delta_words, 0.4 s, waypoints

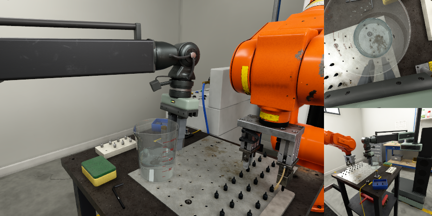R 35 268 541, -10 99 -8, -62 0 79, 22. Camera 339, 0 28 96, 100 1 0

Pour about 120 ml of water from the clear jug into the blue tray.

R right 1 down 2 tipaway 0 open 40
